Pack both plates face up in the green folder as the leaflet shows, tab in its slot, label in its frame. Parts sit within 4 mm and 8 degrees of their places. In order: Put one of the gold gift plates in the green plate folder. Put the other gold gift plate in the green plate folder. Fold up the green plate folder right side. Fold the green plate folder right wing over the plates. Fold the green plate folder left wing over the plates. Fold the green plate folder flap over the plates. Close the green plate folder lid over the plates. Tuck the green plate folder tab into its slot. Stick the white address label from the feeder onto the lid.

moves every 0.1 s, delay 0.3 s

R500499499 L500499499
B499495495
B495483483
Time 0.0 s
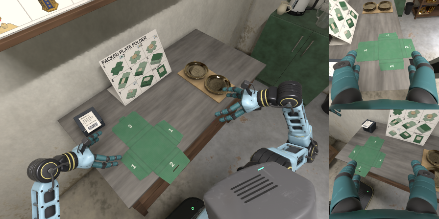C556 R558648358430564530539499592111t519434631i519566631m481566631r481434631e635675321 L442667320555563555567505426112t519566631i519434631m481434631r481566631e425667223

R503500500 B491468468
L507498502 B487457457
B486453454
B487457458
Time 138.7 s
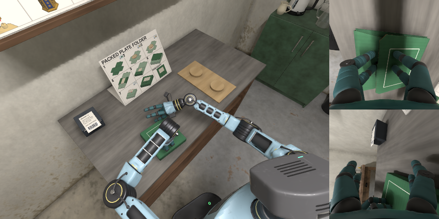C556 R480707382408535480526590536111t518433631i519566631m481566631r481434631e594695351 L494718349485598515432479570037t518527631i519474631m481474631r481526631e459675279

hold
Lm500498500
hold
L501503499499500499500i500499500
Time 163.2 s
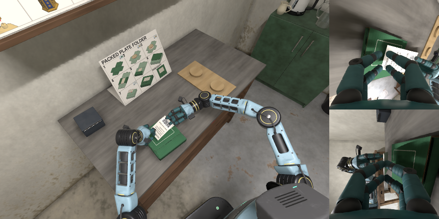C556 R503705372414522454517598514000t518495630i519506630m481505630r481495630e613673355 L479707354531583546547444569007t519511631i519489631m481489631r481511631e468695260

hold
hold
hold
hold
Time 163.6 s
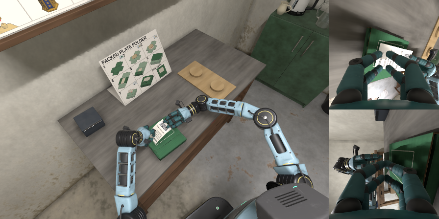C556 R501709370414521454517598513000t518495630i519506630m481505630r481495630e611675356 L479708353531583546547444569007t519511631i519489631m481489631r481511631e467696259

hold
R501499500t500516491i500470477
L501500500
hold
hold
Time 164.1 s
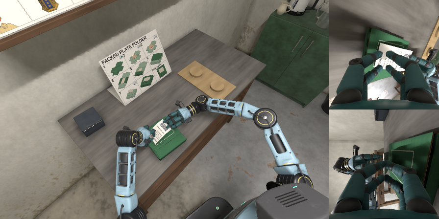C556 R501710370413521454517598513000t518495630i519506630m481505630r481495630e611675356 L479708353531583546547444569007t519511631i519489631m481489631r481511631e467696259

hold
R502499500 L505502503
R502500501501499500500 L509504506
R502501501501499499500 L513507509500499500500
R502502501502499498500 L514508510
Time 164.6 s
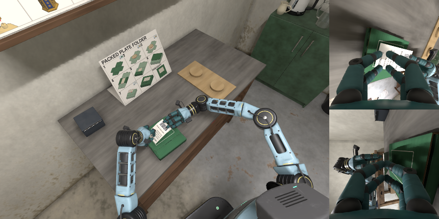C556 R501709370414521454517598513000t518495630i519505630m481505630r481495630e611676356 L479708354531583546547444569007t519511631i519489631m481489631r481511631e468696259

R501503500502500497500 L514509510
R501503499503500497500 L512509509
R501504499503500497500 L510511506
R500504499503500496500 L507513505
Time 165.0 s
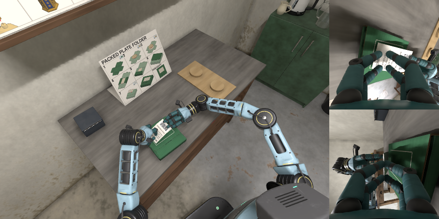C556 R501710371414522454517598514000t518495630i519505630m481505630r481495630e610676356 L482710356531583546546444569007t519511631i519489631m481489631r481511631e469696261

R500504499503500496500 L505515503
R500503499503500496500 L503516501
L501516499
R501501499 L501516499
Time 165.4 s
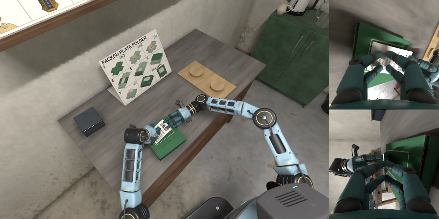C556 R501711371415526454521596517000t518495630i519505630m481505630r481495630e610674355 L485714359531583546546444569007t519511631i519489631m481489631r481511631e470698262

L501516499
L501517500m500496502
L502516501i500493503m500493503
Li500490505m500490505
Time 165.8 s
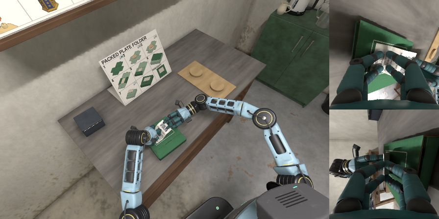C556 R501712371416530455524595519000t518495630i519505630m481505630r481495630e609673355 L485718359531583547546444569003t519511631i519492630m481492630r481511631e470700262

Li500487506m500487506
Lt500499500i500484507m500484507
Li500482508m500482508
Li500480508m500480508
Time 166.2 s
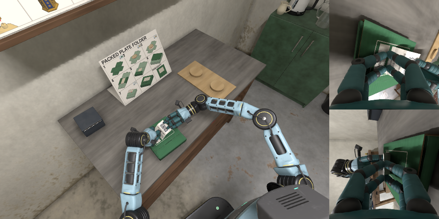C556 R501712370416530455524595519000t518495630i519505630m481505630r481495630e608673355 L485720358531583547546444569000t519512631i519498627m481498626r481512631e469701261

Li500478508m500478509
Li500476508m500476509
L502511503i500474509m500474509
L502505503i500473509m500473509
L502498502i500471508m500471508
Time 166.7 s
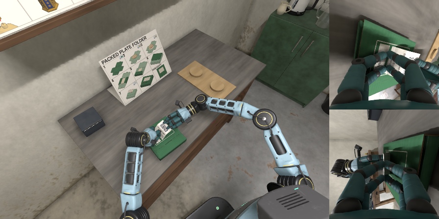C556 R501712370416530455524595519000t518495630i519505630m481505630r481495630e608674355 L485720358531583547546443568000t519512631i519498627m481498627r481512631e469701261

L501491501i500471507m500471508
R500498499 L498486497i500472506m500472506
R499496498 L492482491m500475505
R497493496500500501500 L486479486
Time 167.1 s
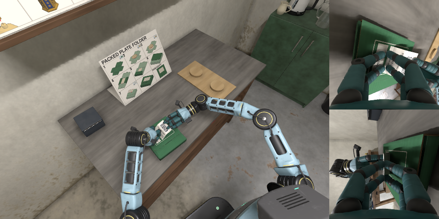C556 R501712371416530455524595519000t518495630i519505630m481505630r481495630e608674355 L485718359531582547546443568002t519511631i519493630m481493630r481511631e470700262

R497490496 L482478484i500489501m500489501
R497488496499500502500 L481479483i500511498m500502499
R499486497498500503500 L487485487i500519496m500517496
R500486498497500503500 L493492492i500519496m500520496
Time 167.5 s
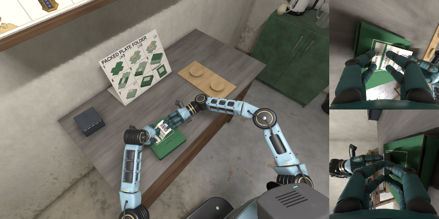C556 R501712370416530455524595519000t518495630i519505630m481505630r481495630e609673355 L484713357531583547546444569024t519511631i519471636m481471636r481511631e469698261

R501486499497500503500 Lm500516496
R500487499497500503500 Li500506498
R500490499
hold
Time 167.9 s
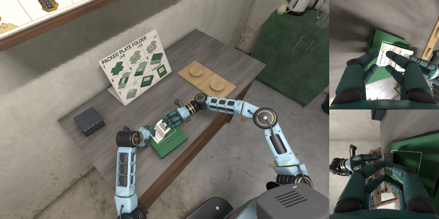C556 R500708370415528455522596518000t518495630i519505629m481505630r481495630e609672354 L478708353531583547546444569012t519511631i519483633m481480634r481511631e467696259

hold
hold
hold
R504504501500500501500 L502499500
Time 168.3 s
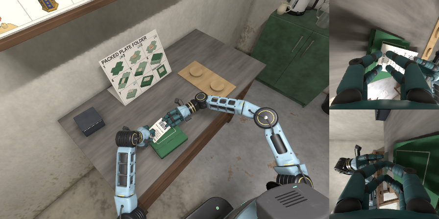C556 R500705370415524454519597515000t518495630i519505629m481505630r481495630e609672354 L478708353531583547546444569006t519511631i519489631m481489631r481511631e467696259

R506509503499500502500 L504499502
R508512505 L505500503
R509513505498500502500 L507501505
R507510504 L508503506
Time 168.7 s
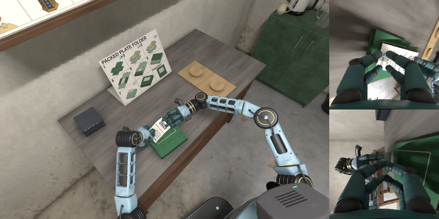C556 R500705370414524454519597515000t518495630i519505629m481505630r481495630e609672354 L478708353531583547546444569006t519511631i519489631m481489631r481511631e467696259

R505507502i500471479 L510504507
R503504501501500500500 L512506508
R502504500502500499500 L514507509
R501504499503500497500 L514509510
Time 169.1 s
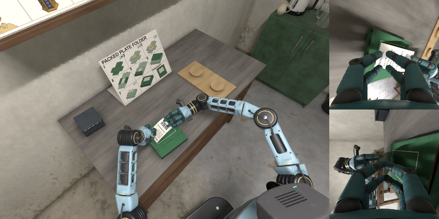C556 R502709371414521454517598513000t518495630i519505629m481505630r481495630e611675356 L480708355531583546546444569006t519511631i519489631m481489631r481511631e468696260

R501504499503500497500 L513510509
R500504498503500496500 L510512507
R500503499503500496500 L508513505
R500503499503500496500 L505515502
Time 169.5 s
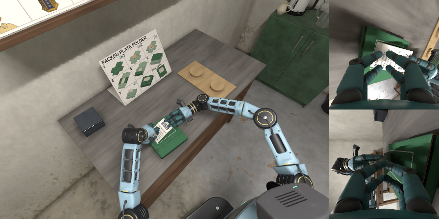C556 R503710372414523454518597515000t518495630i519505629m481505630r481495630e611675356 L484711358531583546546444569006t519511631i519489631m481489631r481511631e469696262

R501503499503500496500 L503516500
L501516499
L500516499
L501516499
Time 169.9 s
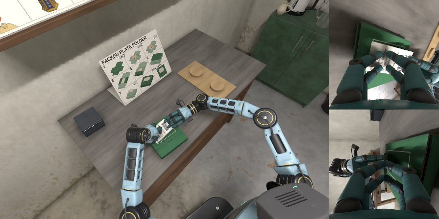C556 R502712372415528455522596518000t518495630i519505629m481505630r481495630e610674355 L487715360531583546546444569006t519511631i519489631m481489631r481511631e470698263

L501517500i500497501m500497501
L502515502i500494503m500494503
L502514502i500490505m500490505
L502512503i500487506m500487506
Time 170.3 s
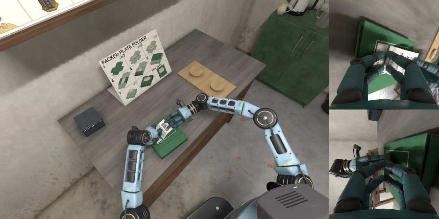C556 R502712372416530455524595519000t518495630i519505629m481505630r481495630e610673355 L486719359531583547546444569001t519511631i519494629m481494629r481511631e470700262

Li500484507m500484507
Li500482508m500482508
Li500480508m500480508
Li500478508m500478508
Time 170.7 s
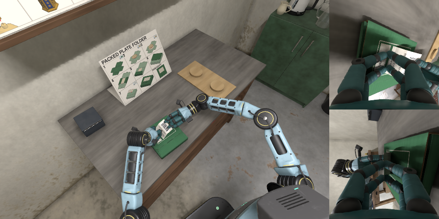C556 R502712371416531456524595519000t518495630i519505629m481505630r481495630e609673355 L486720359531583547546444569000t519512632i519499626m481499626r481512631e470701261

Li500476508m500476508
Rt500513494i500478486m500478487r500521487 Li500475509m500474509
R500501500t500505498i500492496m500492496r500508496 Li500473509m500473509
Rt500499500i500501500m500501500r500499500 Li500472509m500472509
Rt500497500i500503500m500503500r500497500 Li500471508m500471508
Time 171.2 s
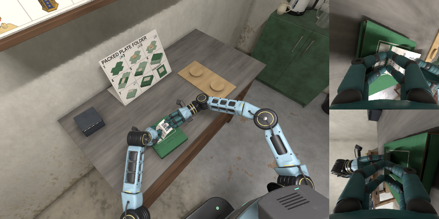C556 R503712371416531456524595519000t518495630i519505629m481505630r481495630e609673355 L486719359531583547546444569000t519512631i519497627m481497627r481512631e470701262

Rt500495500i500505500m500505500r500495500 Li500470508m500469508
Rt500493500i500507500m500506500r500494500 Li500468508m500468508
Ri500508501 Li500467507m500467507
Rt500497501i500507502 Li500466507m500466507
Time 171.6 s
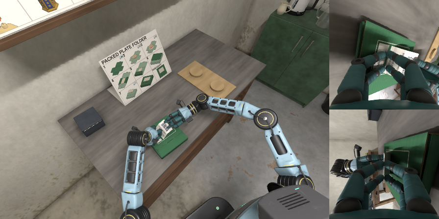C556 R503712371416530455524595519000t518492630i519507630m481508630r481492630e609673355 L486719359531582548546443568000t519511631i519495629m481495629r481511631e470701262

Li500465507m500465507
R500501502i500504501 Li500464507m500464507
R501501503501500499500i500502500 Li500463506m500463506
R503502504502500497500m500501501 Li500462506m500462506
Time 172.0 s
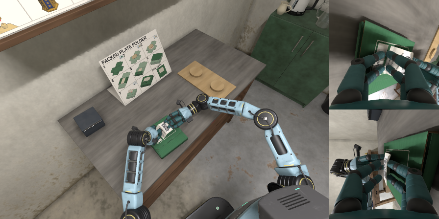C556 R503712371416530455524595519013t518486631i519515631m481513630r481487631e609673355 L487719359531582548546443568001t519511631i519494629m481494629r481511631e470701262

R505503506504500495500 Li500462506m500461506
R507504508505500494500i500499500 Li500462506m500461506
R509503510505500494500i500498500 Li500461505m500461506
R512502511505500494500 Li500460505m500460505
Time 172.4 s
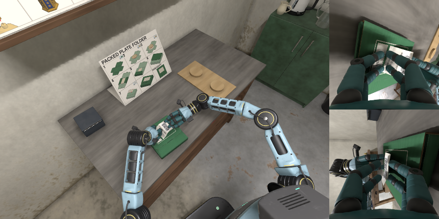C556 R504712372416532456525594521015t518486631i519517631m481514631r481487631e609673355 L487718360531582548546443568002t519511631i519493630m481493630r481511631e470700262

R515501515504500495500i500496499 Lm500459505
R520496520504501495500i500494498 Li500459505
R525492524504501495500 Li500458505m500458505
R525487522505500494500i500498499 Li500458505
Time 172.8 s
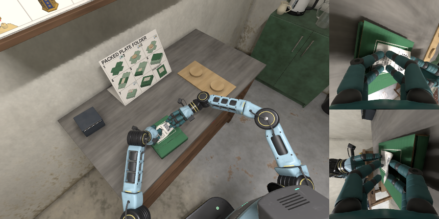C556 R506714373419540457531592525017t518486631i519519633m481515632r481487631e609671354 L487718360531582548546442568002t519511631i519493630m481493630r481511631e470701262

R524484522505500494500 Li500458504
R519487517
Lm500459505
Li500458504m500459504
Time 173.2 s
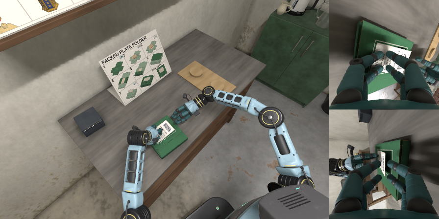C556 R514711380421546459536588529011t518486631i519514631m481514631r481487631e612668354 L487718360531582548546443568004t519511631i519491630m481491630r481511631e470700262

Lm500458504
Li500457504
hold
hold
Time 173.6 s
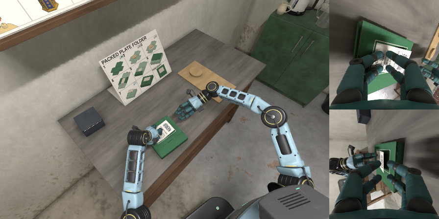C556 R518708384422549460538587531011t518486631i519514631m481514631r481487631e614666353 L487718360531582548546443568004t519511631i519491630m481491630r481511631e470700262

hold
R497501501
R496502501
R495502501 Li500457503
R496502501
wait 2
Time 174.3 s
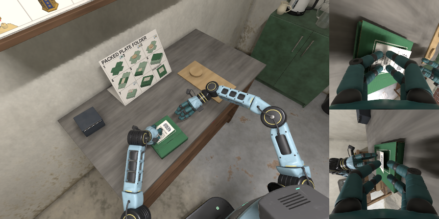C556 R518708384422549460539587531011t518486631i519514631m481514631r481487631e613666353 L487718360531582548546443568005t519511631i519490630m481490630r481511631e470700262

R505492506496500503500t500498500i500502501m500502500r500497501 L500510500
R512483511493500507500t500486500i500514501m500514500r500485501 L500500500
R519476517491500509500t500481500i500519500m500518500r500481501 L502491501
R522473519492500510500r500484500 L504485503i500461503
R524473519493500509500 L511489508i500468502m500469502
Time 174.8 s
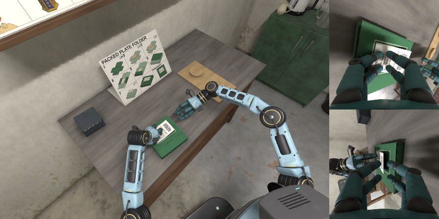C556 R518708384422548460538587531012t518486631i519514631m481515632r481486631e613666353 L487718360531582548546443568006t519511631i519489630m481490630r481511631e470700262

R525474519494500508500 L518496513i500479501m500479501
R526475520494500507500 L520506514i500490500m500491500
R525477519494500507500 L519515512500500499500i500501500m500501500
R519484515 L514522510i500509501m500509500
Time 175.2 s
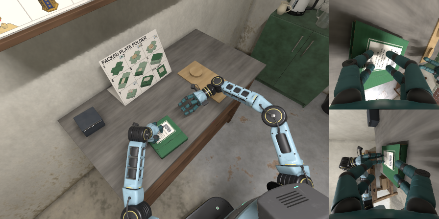C556 R524700390418537457529593523048t518467631i519532631m481531632r481468632e617669355 L489713362531583547546444569029t519511631i519466635m481466635r481511631e471697265

L509526508i500514500m500514500
Li500514500m500514499
L505515506i500511499m500511499
L506502507i500506499m500506500
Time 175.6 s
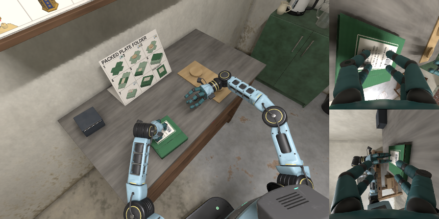C556 R531693395415529455523596518050t518467631i519533631m481533632r481467631e619671356 L493713364530583546547445569033t519511631i519462635m481463635r481511631e474696268

L509490509i500502500m500502501
L516486513m500500501
L522488515i500501499m500502499
L522498515i500502499
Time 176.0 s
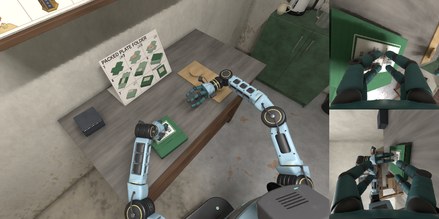C556 R532692397415527455521596516050t518467631i519533631m481533632r481467631e619672356 L494717366531583546546445569008t519511631i519487632m481487632r481511631e475698269

L518508513
L512515509i500501499m500501499
L507518504
L503515501
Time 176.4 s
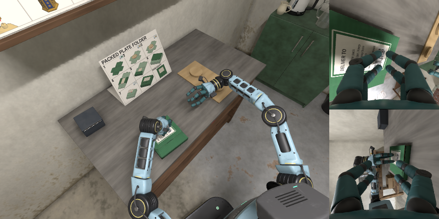C556 R533692397415526455521596516050t518467631i519533631m481533632r481467631e619672356 L500713371531583546546444569007t519511631i519488632m481488632r481511631e478695273

hold
L501507499
Li500496502m500496502
Li500495503m500494502
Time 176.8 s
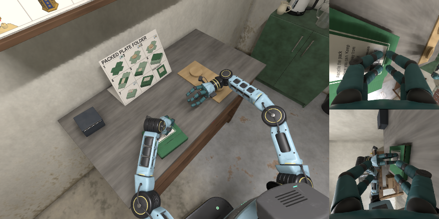C556 R533692397415526454521596516050t518467631i519533631m481533632r481467631e619672356 L503718373531583547546444569004t519511631i519491630m481491630r481511631e480697275

Li500493503m500493503
Li500492504m500492503
Li500491504m500491504
Li500490504m500490504
Li500489504m500489504
R501500499 Li500489504m500489504
R503499499 Li500488505m500488505
Li500487505m500487505
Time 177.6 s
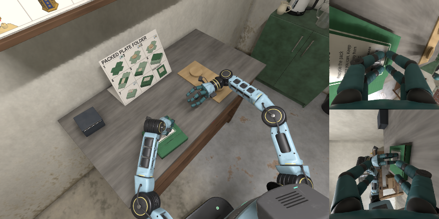C556 R533692397415527455521596516050t518467631i519533631m481533632r481467631e619672356 L503718373531583547546444569002t519511631i519493629m481493629r481511631e480697275

R502499499 Li500487505
L501506500i500486504m500486504
Li500486504
Li500485504m500485504
hold
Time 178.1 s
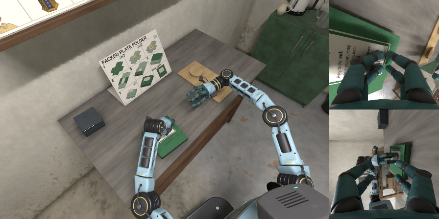C556 R533692397415527455521596516050t518467631i519533631m481533632r481467631e620671356 L503718373531582547546443569003t519511631i519492630m481492630r481511631e480697275

L501504500t500508500i500476503m500476503r500507500
L500496499t500520500i500461501m500461501r500519500
L499487498t500520500i500455499m500455499r500521500
L495478494i500455497m500455497
L489472491i500462495m500462495
L482467485i500473495
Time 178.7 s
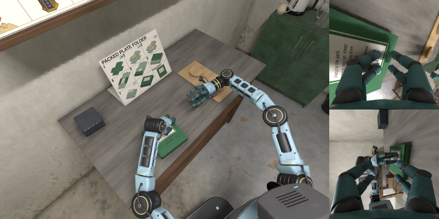C556 R534692397415526455521596516050t518467631i519533631m481533632r481467631e620671356 L504717374531582547546443568017t519519632i519486630m481486630r481518631e480697275

L476461480i500493499m500494499
L472459474i500517504m500518504
L468458471i500524504m500524504
L466460470i500521503m500520503
